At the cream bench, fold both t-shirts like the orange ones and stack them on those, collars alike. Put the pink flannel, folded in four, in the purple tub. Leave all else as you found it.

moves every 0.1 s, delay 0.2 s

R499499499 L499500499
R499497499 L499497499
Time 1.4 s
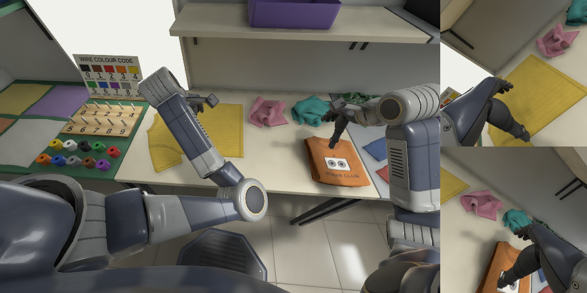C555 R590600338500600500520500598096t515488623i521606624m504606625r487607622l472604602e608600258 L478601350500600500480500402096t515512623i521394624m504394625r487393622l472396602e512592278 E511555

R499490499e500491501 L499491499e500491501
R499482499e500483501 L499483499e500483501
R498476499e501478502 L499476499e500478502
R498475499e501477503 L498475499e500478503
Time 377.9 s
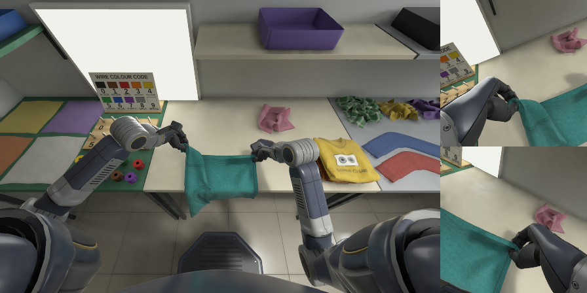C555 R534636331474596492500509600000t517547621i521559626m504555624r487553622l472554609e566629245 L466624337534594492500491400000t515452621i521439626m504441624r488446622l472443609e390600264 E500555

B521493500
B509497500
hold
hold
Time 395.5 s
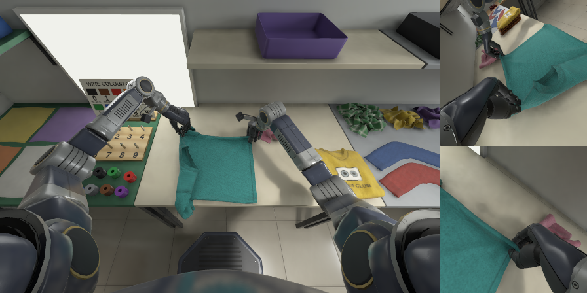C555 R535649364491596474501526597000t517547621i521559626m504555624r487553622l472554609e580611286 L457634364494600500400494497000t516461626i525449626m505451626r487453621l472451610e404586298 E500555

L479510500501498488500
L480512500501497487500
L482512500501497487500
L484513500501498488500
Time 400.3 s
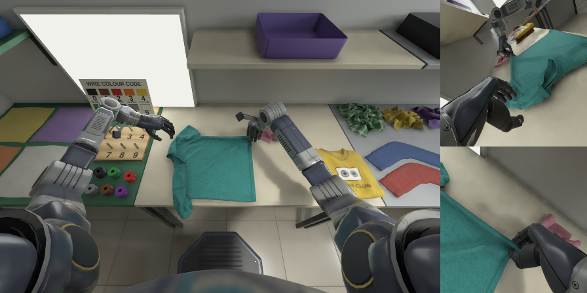C555 R535649364491596474501526597000t517547621i521559626m504555624r487553622l472554609e580611286 L436643366522597503403522489044t515483624i521424625m504423625r487423621l473421609e401594289 E500555

L511482486498500512500t500503500i500497500m500498500r500498500l500497500
L516483479498501511500r500498500
L520483475499501511500m500498500r500498500e490493493
L522485472499501511500i500499500e491492494
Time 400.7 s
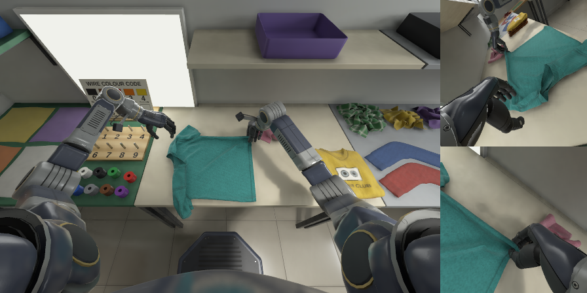C555 R535649364491596474501526597000t517547621i521559626m504555624r487553622l472554609e580611286 L439636361504600500401504489051t515486624i521420625m504420626r487420621l473418609e397591287 E500555

L523487471499501510500t500501500l500499500e493494496
L523490470499502508500e496496498
L521493470499502507500
L519496472499501506500
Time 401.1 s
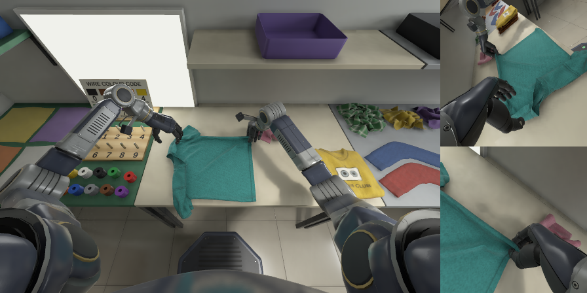C555 R535649364491596474501526597000t517547621i521559626m504555624r487553622l472554609e580611287 L448630349488599499401488490053t515487624i521419625m504419626r487419621l473416609e392588284 E500555

L516499473499501505500
L515501472499502505500
L515502472499503504500
L513503475500503503500e499501498
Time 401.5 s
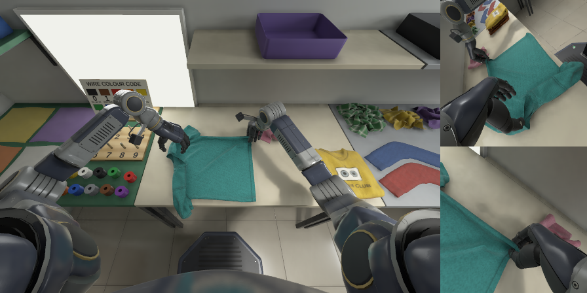C555 R535649365491596474501526597000t517547621i521559626m504555624r487553622l472554609e580611287 L455629337479598499402479493054t515488624i521419625m504419626r487419621l473416609e391588282 E500555

L510504479500502502500e499500498
L507504483500501501500
L505503488500501501500
L503501493
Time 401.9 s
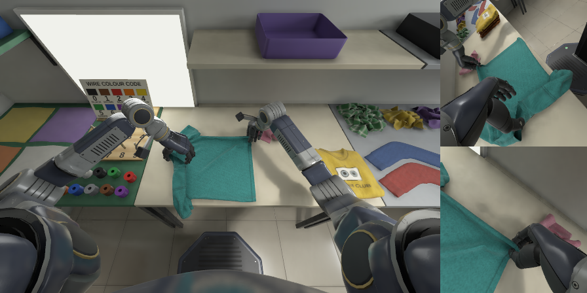C555 R535649365491596474501526597000t517547621i521559626m504555624r487553622l472554609e580611287 L460631327475597499403475496054t515488624i521419625m504419626r487419621l473416609e391589281 E500555

hold
hold
hold
hold
L501501496
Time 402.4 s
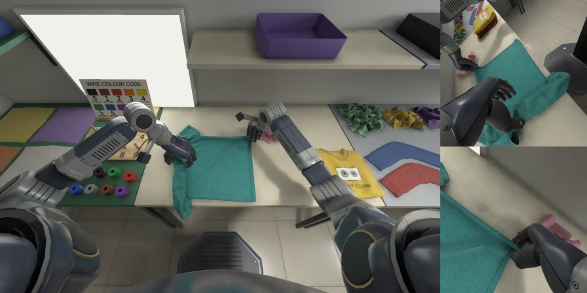C555 R535649365491596474501526597000t517547621i521559626m504555624r487553622l472554609e580611287 L461631325474597500403474497054t515488624i521419625m504419626r487419621l473416609e391590280 E500555

L502503492500501501500
L503506487
L503509484500501501500
L503512482500501501500
L503514482500501502500
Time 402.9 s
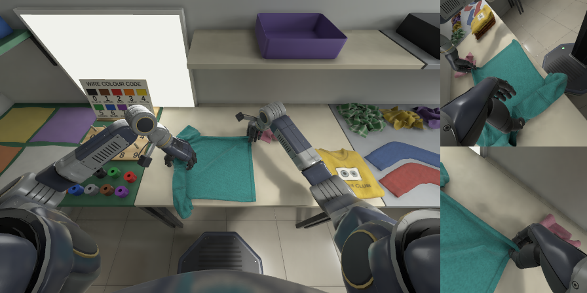C555 R535649365491596474501526597000t517547621i521559626m504555624r487553622l472554609e580611287 L461633322473596500404473498054t515488624i521419625m504419626r487419621l473416609e390591279 E500555

L503515484500502501500
L503516487500501501500
L502518491
L500518494
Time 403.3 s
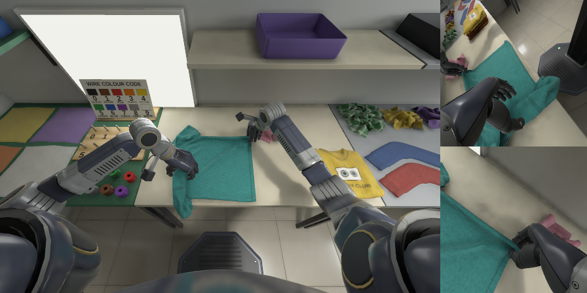C555 R535649365491596474501526597000t517547621i521559626m504555624r487553622l472554609e580611287 L462639315471596500404471500054t515488624i521419625m504419626r487419621l473416609e390594274 E500555

L500517496
L500515497500501500500e500503497
L500512499e500501499
L500508499
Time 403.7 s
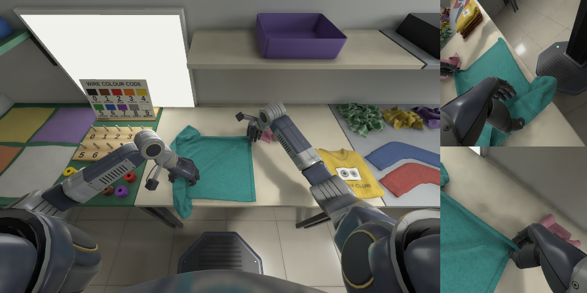C555 R535649365491596474501526597000t517547621i521559626m504555624r487553622l472554609e580611287 L463647312471596500404471500054t515488624i521419625m504419626r487419621l473416609e391598271 E500555

L501504499
hold
hold
hold
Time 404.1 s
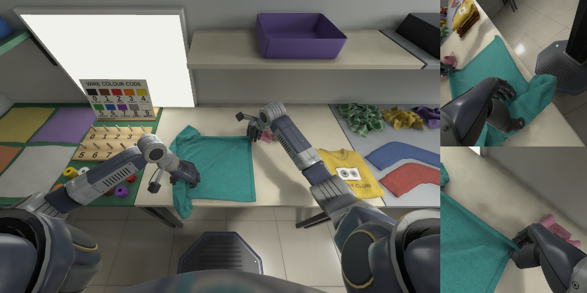C555 R535649365491596474501526597000t517547621i521559626m504555624r487553622l472554609e580611287 L463651312471596500404471501054t515488624i521419625m504419626r487419621l473416609e391598270 E500555

L498499499500500501500l500501500
L497499499500500503500t500499500m500501500r500501500l500502500
L497500499500500503500t501494500i500503500m500502500
L498500499500500503500t500497500m500503500r500503500l500503500
L498500499500500503500t501494500i500504500
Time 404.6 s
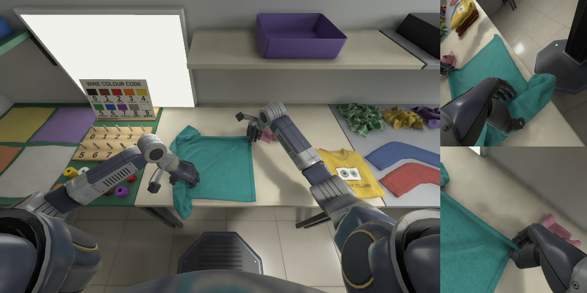C555 R535649365491596474501526597000t517547621i521559626m504555624r487553622l472554609e580611287 L462651312469595500405469501054t515487624i521419625m504419626r487419621l473417609e391598271 E500555

L498499499500500503500t500498500i500503500m500503500r500503500l500503500
L497499499500500503500t500494500i500503500r500506500l500506500
L498499500501500503500t500498500i500503500m500504500r500503500l500504500
L499500500501500503500t500496500m500502500r500506500l500505500
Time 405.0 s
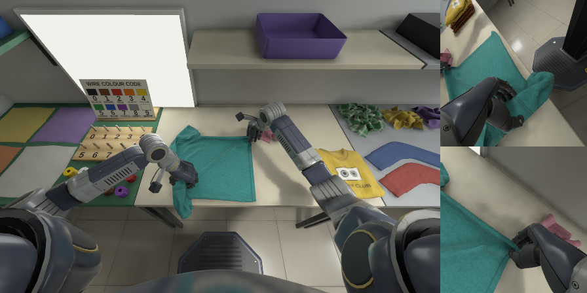C555 R535649365491596474501526597000t517547621i521559626m504555624r487553622l472554609e580611287 L461651312465593500407465501045t515482624i521423625m504422626r487422621l473420609e391597272 E500555

L499500499500500503500t500491498i500506499m500504499r500505500l500504500
L498500499500500504500t500498500i500501500m500501500r500505500l500504500
L498500499500500504500t500493498i500504499m500503499r500504500l500504500
L499500499500500503500t500503500i500499500m500500501
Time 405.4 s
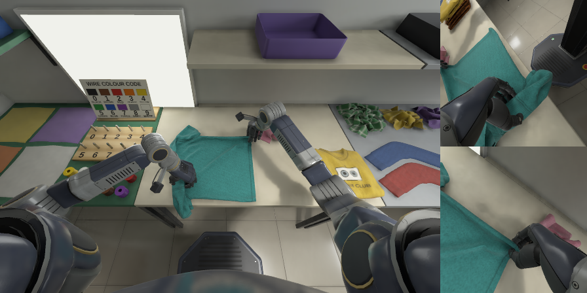C555 R535649365491596474501526597000t517547621i521559626m504555624r487553622l472554609e580611287 L460651312460592500408460501036t515477624i521427625m504426625r487428621l472426609e391596274 E500555

L499500499500500503500t500496500i500503500m500502500
L499500499500500504500t500501501i500501501m500503500r500502500l500502500
L499501499500500504500t500498501i500507501m500509500r500505500l500505500
L500501499500500504500t500498501i500504500m500505500
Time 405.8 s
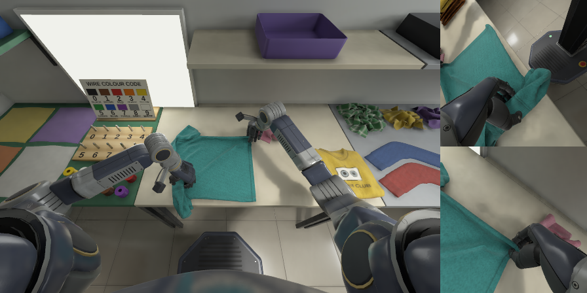C555 R535649365491596474501526597000t517547621i521559626m504555624r487553622l472554609e580611287 L459651312456590500410456501031t515474623i521429625m504427625r487432621l472430609e392595276 E500555

L500501499500500503500t500493500i500506500m500507500r500505500l500505500
Lt500496500i500506500m500505500r500505500l500505500
L500500499500500501500t500496500m500505500r500505500l500505500
L501499499t500496500i500506500m500505500r500505500l500505500
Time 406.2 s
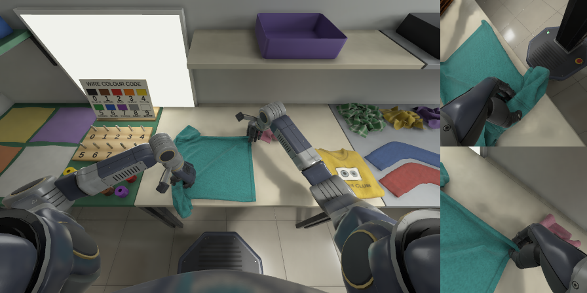C555 R535649365491596474501526597000t517547621i521559626m504555624r487553622l472554609e580611287 L458651312451587500413451501021t515471625i521435625m504435625r487437621l472435609e393595279 E500555

L502499499i500506500m500505500r500505500l500505500
Lt499495500i500507500m500505500r500505500l500505500
Lt499496500i500507500m500505500r500505500l500505500
Lt500495500i500507499m500506500r500505500l501505500
